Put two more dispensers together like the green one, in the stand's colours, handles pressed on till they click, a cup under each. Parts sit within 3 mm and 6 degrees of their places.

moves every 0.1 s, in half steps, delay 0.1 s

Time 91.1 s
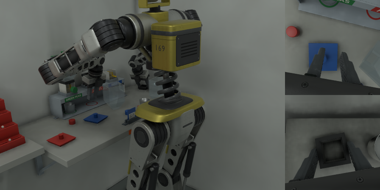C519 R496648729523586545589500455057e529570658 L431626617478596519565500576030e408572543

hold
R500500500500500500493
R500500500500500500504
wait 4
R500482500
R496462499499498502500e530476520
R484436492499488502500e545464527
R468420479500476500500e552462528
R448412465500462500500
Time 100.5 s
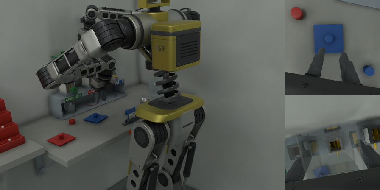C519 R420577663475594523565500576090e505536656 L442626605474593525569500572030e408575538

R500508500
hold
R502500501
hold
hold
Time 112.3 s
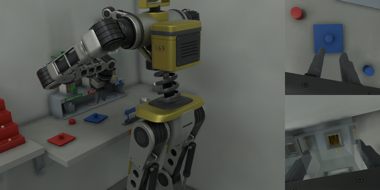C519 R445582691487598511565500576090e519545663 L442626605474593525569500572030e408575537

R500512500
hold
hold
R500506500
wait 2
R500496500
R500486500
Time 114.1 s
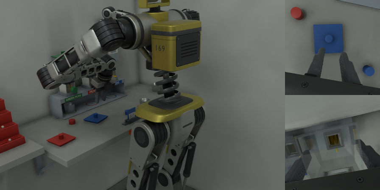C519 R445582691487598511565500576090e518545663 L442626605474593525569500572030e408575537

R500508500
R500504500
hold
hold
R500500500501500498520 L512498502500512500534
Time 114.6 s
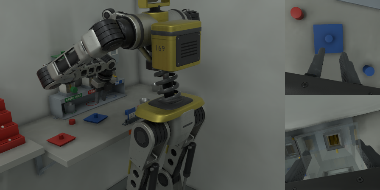C519 R445583692487598511565500576090e519545663 L442626605474593525569500572030e408575537

R500498500 L527494504498526499500
R503484497 L549490507497544497500
R507466495 L565486509497560497500
R513442490 L578484510496572499500e500480534
R522430479499500502500 L583484509496578499500e504476542
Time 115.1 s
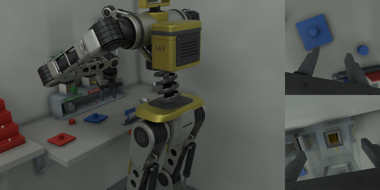C519 R446576690487598512565499576110e519542663 L457623607489594531594500533064e408572543

R543448463502502504500 L582484508496576499500e508478543
R565474450506502505500e581508525 L579484505496572499500
R573516456511502512500e599532522 L580484507494574501500
R568560474516504518500e615554512 L581484505494578501500
R557584490519504524500 L576496508496572502500
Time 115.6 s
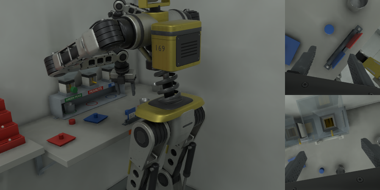C519 R462574680478595521567499574110e542548668 L479618608511596526592500462064e412566556

R544584500521504522500 L569516510496562502500
R532566503516502518500 L546530510497540500500
R520546501511500512500 L522532508500516500500
R510524500505500507500 L507524504
R503510500
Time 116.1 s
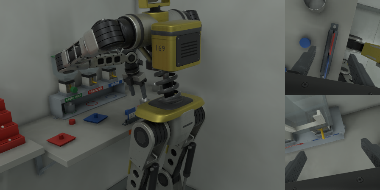C519 R470590680464587534568500573110e560556666 L490624611517597520576500435064e418567564

L500502500500500500500
R500500500
L500500500500500500461
L502510504
L505524507
L506538508
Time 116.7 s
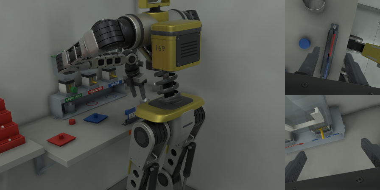C519 R470590681464587533568500573110e560556666 L490626611517597520576500435025e419569564

L508550512
L507548511
L505536507
L505518504
L502506501
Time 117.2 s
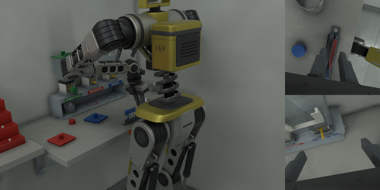C519 R470590681464587533568500573110e560556666 L492638614517597520576500435025e423574564

hold
L500500500500500500475
L500500500
hold
hold
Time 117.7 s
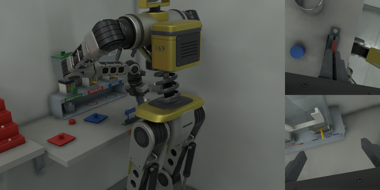C519 R470590681464587533568500573110e560556666 L492638614517597520576500435002e423574564

hold
hold
L500484500
L497466500
L492444504
L483426512e478456511
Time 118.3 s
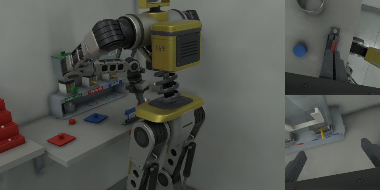C519 R470590681464587533568500573110e560556666 L492631614517596520576500435002e422571565

L461418525501500498500
L441418540503500497500
L432420545504500495500
L431420546505500497500
L432420545504500498500
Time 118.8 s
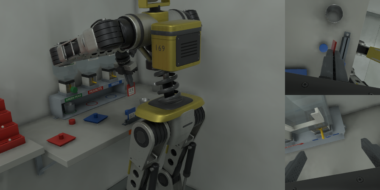C519 R470590681464587533568500573110e560556666 L476608624520595523576500435002e412557563

L430420544503500497500
L429420545504500495500
L429422545505500497500
L432422545504500498500
L432420545504500498500
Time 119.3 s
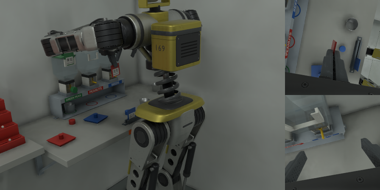C519 R470590681464587533568500573110e560556666 L457586636523594526576500434002e408546561

L432420545504500498500
L432420545504498498500
L432420545505498497500e507450516
L432424545
L436434540504500498500
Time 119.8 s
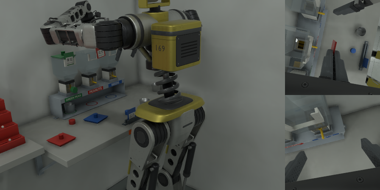C519 R470590681464587533568500573110e560556666 L438563649526592529576500435002e410533565

L445452535504500498500
L464486525
L483516512
L495518503500500500500
L497508500
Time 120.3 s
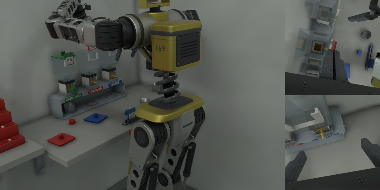C519 R470590681464587533568500573110e560556666 L429560654527591531576500434002e413531568

hold
hold
hold
L500504500
L502510501500498500500
L502512501
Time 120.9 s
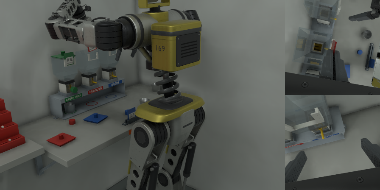C519 R470590681464587533568500573110e560556666 L430561654527591531576500435002e413532568

L501510498
L501510498
L498510499500498500500
L497510497
L497510497
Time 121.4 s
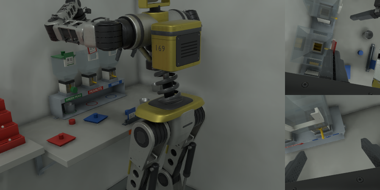C519 R470590681464587533568500573110e560556666 L429564654526591531577500436002e412534567

L500510500496500502500
L503510503493500505500
L503510505494500508500
L502508504492500506500
L503508503492500506500
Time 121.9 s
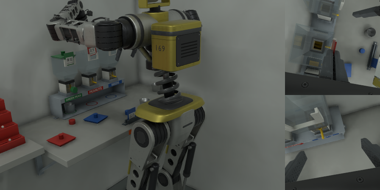C519 R470590681464587533568500573110e560556666 L430566654522594526577500436002e414533570

L505510504492500506500
L503510505492500506500
L502508504494500508500
L502508501496500505500
L500510500
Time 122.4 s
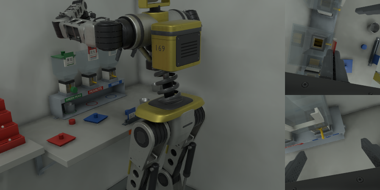C519 R470590681464587533568500573110e560556666 L430569655517597520577500436002e418532574

L500512500
L499512502
L500510500
L500508500
hold
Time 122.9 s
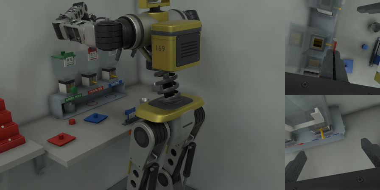C519 R470590681464587533568500573110e560556666 L430572655517596520577500436002e418533574

hold
R501506486500492497460 L500502500500500500517
R502512466497482495460 L498500499
R504520441494468492460 L495486496
R506524417492456488484 L493468489500502500500
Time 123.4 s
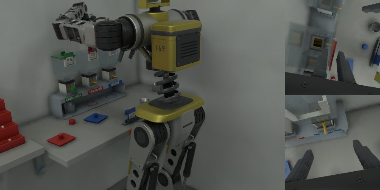C519 R471593673463589526558499582070e561556665 L430571655517597520577500436019e418533573

R509530398491446485500 L485462464500514500500
R511534390491438482500 L475468436501526498500e453492451
R512536385494436479500 L469486409501538498500e437502425
R512534385497436479500 L465504391501550498540
R513534386499436479500 L465514383501554496540
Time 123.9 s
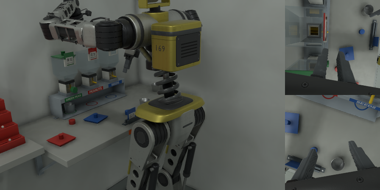C519 R474602643472596502504499600064e557560665 L423565636522596516556501417030e405533558

R515534391501438480500e443516497 L465518383501554496534
R515534391504438480500 L466526384500554497500
R515534391505436481500 L466536387500552497500
R515534393508436484500 L467552392500548497500
R515536401510440485500 L469564399500546497500
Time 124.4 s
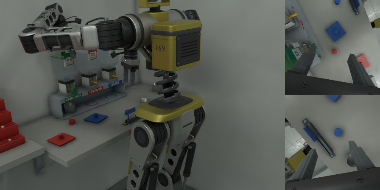C519 R478611613492600496445499584064e537566662 L414574604530595504510501401064e395541533

R512546419509452486500 L471576406497542497500e493528424
R506554443508466491500 L472586415497538497500e498522431
R504548470504482495500 L475590420500536497500e502526434
R500536490501494498500 L474590422500536497500
R501520498 L474590422498536499500
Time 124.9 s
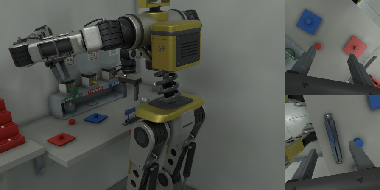C519 R480624599500600501424500565064e525573655 L406597580532594491473500404064e395549513

R500506500 L474588422500536500500
L474588422500536500500
L476588423498534499500
L484586435498528499500
L494580451500520500500
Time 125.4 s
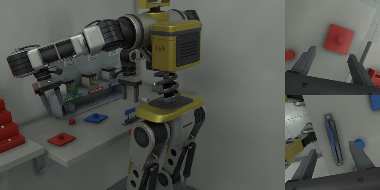C519 R480624599500600500424500565064e526573655 L400622560529594481444500417064e398554501

L503562471500510500500
L506542487
L505520497
hold
hold
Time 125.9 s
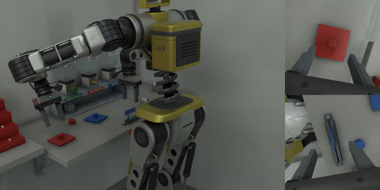C519 R480624599500600500424500565064e526573655 L401632555528594480441500420064e399557500

hold
R500516500499500502461
R500532500 L500500500
R503546500
R501552498
R500546500
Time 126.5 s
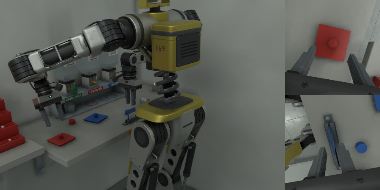C519 R480632599500600500424500565025e528577654 L401632555528594480441500419064e399557500

R500532500
R500516500
hold
R500500500
R500500500500500500475
